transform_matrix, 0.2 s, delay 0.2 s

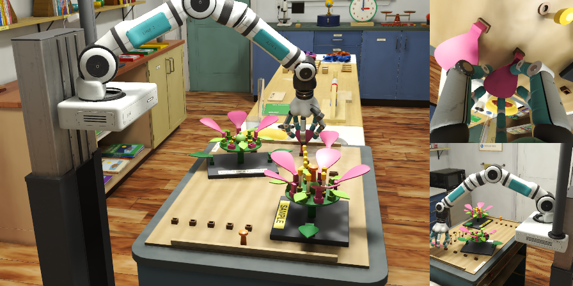R 669 306 77, 0 26 -97, -95 31 8, 64, tips 0 -40 147, 38 -12 147, 23 33 146, -24 32 147, -38 -12 146. Base. Camera 770 -1396 634, -23 92 -33, 97 23 -3
matrix: -0.318 -0.948 0.005 0.669 -0.916 0.308 0.256 0.306 -0.244 0.077 -0.967 0.077; gripper: 0.064; thumb: 0.000 -0.040 0.147; index: 0.038 -0.012 0.147; middle: 0.023 0.033 0.146; ring: -0.024 0.032 0.147; little: -0.038 -0.012 0.146
base: 0.000 0.000 0.000

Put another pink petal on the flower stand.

matrix: -0.318 -0.948 0.005 0.669 -0.916 0.308 0.256 0.307 -0.244 0.076 -0.967 0.079; gripper: 0.046; thumb: 0.000 -0.037 0.146; index: 0.033 -0.011 0.146; middle: 0.021 0.029 0.145; ring: -0.021 0.029 0.146; little: -0.035 -0.011 0.145
